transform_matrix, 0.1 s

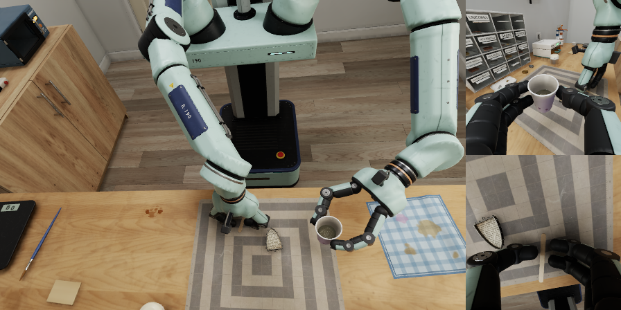R 763 -5 17, 0 0 -100, -28 -96 0, 17, tips 0 -20 157, 15 19 159, -15 19 159. L 830 205 137, 52 -78 -34, -83 -56 0, 41, tips 0 33 176, 15 -31 178, -15 -30 178. Camera 1044 85 744, -57 -14 -81, -5 99 -14
right matrix: 0.960 -0.281 0.000 0.763 -0.281 -0.960 0.000 -0.005 0.000 -0.001 -1.000 0.017; gripper: 0.017; thumb: 0.000 -0.020 0.157; index: 0.015 0.019 0.159; middle: -0.015 0.019 0.159
left matrix: 0.190 -0.831 0.523 0.830 -0.284 -0.557 -0.781 0.205 0.940 0.000 -0.342 0.137; gripper: 0.041; thumb: 0.000 0.033 0.176; index: 0.015 -0.031 0.178; middle: -0.015 -0.030 0.178

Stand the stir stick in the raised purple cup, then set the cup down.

right matrix: 0.960 -0.281 0.005 0.763 -0.281 -0.960 0.000 -0.005 0.004 -0.002 -1.000 0.007; gripper: 0.016; thumb: 0.000 -0.021 0.157; middle: -0.015 0.019 0.158
left matrix: 0.190 -0.831 0.522 0.830 -0.284 -0.556 -0.781 0.205 0.940 0.000 -0.342 0.137; gripper: 0.037; thumb: 0.000 0.031 0.176; index: 0.015 -0.029 0.178; middle: -0.015 -0.029 0.178
